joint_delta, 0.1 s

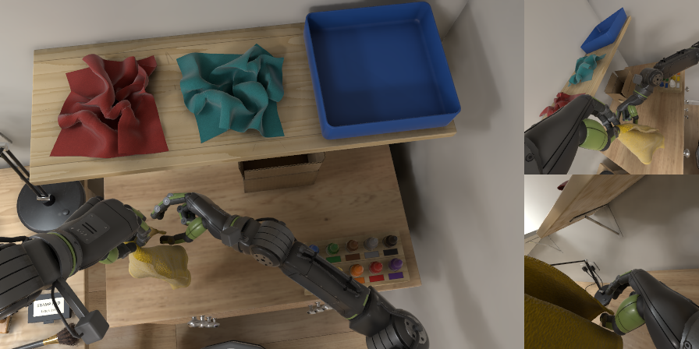R joints 33 35 -40 108 64 -39 59, 499 -9 176, -8 91 -41, 100 9 1, 34, tips 15 23 124, 24 71 125, 7 71 125, -10 40 66, -22 39 60. L joints 85 23 -48 107 78 -97 27, 437 15 358, 0 -1 -100, -65 76 -1, 0, tips 19 -44 122, 24 -58 125, 7 -53 124, -11 -43 56, -22 -42 51. Torso joints 469. Base. Camera 277 -144 1044, 31 -8 -95, -22 -98 1

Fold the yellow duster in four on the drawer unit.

R497485495498477500511500t500500500m500500500r500499500l500500500 Lt499478489i497515494m498510494r500500500l501500501 B500500500
